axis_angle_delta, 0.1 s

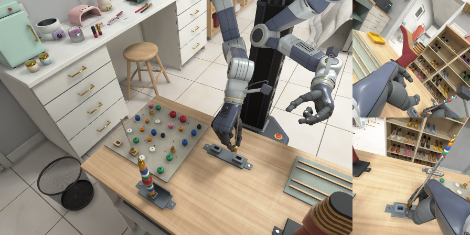R 557 104 67, 9 35 -93, 96 -27 -1, 4, tips 15 33 124, 16 58 126, 7 45 63, -10 43 56, -22 42 51. L 445 235 172, 78 -60 -18, -61 -79 0, 21, tips 15 -21 125, 15 -72 125, 6 -44 74, -10 -40 66, -22 -39 60. Base. Camera 992 237 652, -55 -45 -71, -55 83 -9

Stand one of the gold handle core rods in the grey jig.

right position: 0.5 1.4 -0.4; rotation: -0.72 0.69 -0.02 1.3; gripper: 0.0; thumb: 0.1 1.1 -0.3; index: 0.2 -1.2 -0.4; middle: 0.0 0.0 0.0; ring: 0.0 0.0 0.0; little: 0.0 0.0 0.0
left position: 0.0 0.0 0.0; rotation: 0.26 0.96 -0.05 0.1; gripper: 2.1; thumb: 0.0 0.0 0.0; index: 0.0 0.0 0.0; middle: 0.0 0.0 -0.1; little: 0.0 0.0 0.0
base: 0.0 0.0 0.0
